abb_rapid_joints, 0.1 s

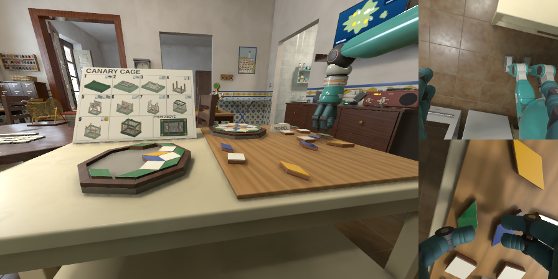R joints 99 89 -83 59 107 -79 -114, 543 -580 41, 1 1 -100, -27 96 1, 27, tips 0 -23 130, 12 21 131, -12 21 131. L joints 146 119 -77 131 -53 113 -40, 289 356 268, 0 0 -100, 0 -100 0, 126, tips 0 75 145, 12 -74 147, -12 -74 147. Torso joints 366. Base. Head -19 16. Camera 181 -30 155, 91 -31 -27, -32 -95 0
T_ROB_R: MoveAbsJ [98.6,89.3,-82.7,59.4,106.8,-79.4,-113.9], vmax, fine, tool0;
T_ROB_R: g_MoveTo 26.8;
T_ROB_R: Set_thumb [0.0,-22.5,129.5];
T_ROB_R: Set_index [11.5,21.4,131.0];
T_ROB_R: Set_middle [-11.5,21.3,130.9];
T_ROB_L: MoveAbsJ [146.1,118.7,-77.4,130.5,-52.7,112.7,-40.0], vmax, fine, tool0;
T_ROB_L: g_MoveTo 126.1;
T_ROB_L: Set_thumb [0.0,75.1,145.4];
T_ROB_L: Set_index [11.5,-74.0,146.6];
T_ROB_L: Set_middle [-11.5,-74.0,146.6];
Set_torso [366.0];
Set_base [0.0,0.0,0.0];
Set_head [-18.6,15.9];

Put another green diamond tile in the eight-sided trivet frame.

T_ROB_R: MoveAbsJ [97.4,87.4,-82.3,53.1,107.1,-79.6,-117.7], vmax, fine, tool0;
T_ROB_R: Set_thumb [0.0,-23.1,129.5];
T_ROB_R: Set_index [11.5,21.5,130.9];
T_ROB_R: Set_middle [-11.5,21.4,130.8];
Set_base [0.1,0.0,0.0];
Set_head [-18.5,15.9];
